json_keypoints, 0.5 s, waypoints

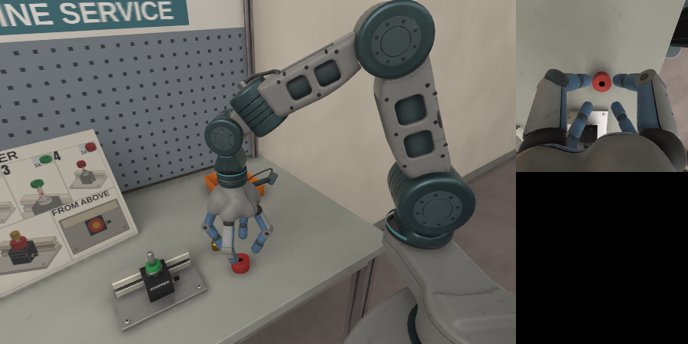R 445 174 70, -1 0 -100, -72 70 1, 57, tips 0 -38 158, 38 0 158, 0 38 157, -38 0 158. Base. Camera -12 397 515, 75 -46 -47, -54 -84 -4
{"arm": {"points": [446.1, 173.5, 190.1, 473.1, 146.9, 69.8, 417.6, 200.7, 70.3], "thumb": [0.0, -38.2, 157.6], "index": [38.0, 0.0, 157.8], "middle": [0.0, 38.1, 157.2], "ring": [-38.2, 0.0, 157.7]}, "base": [0.0, 0.0, 0.000]}

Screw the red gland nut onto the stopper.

{"arm": {"points": [446.0, 170.8, 142.9, 474.5, 145.7, 22.6, 416.0, 196.7, 23.2], "index": [38.9, 0.0, 157.8], "middle": [0.0, 38.2, 157.1], "ring": [-38.3, 0.0, 157.6]}, "base": [0.1, 0.0, 0.000]}
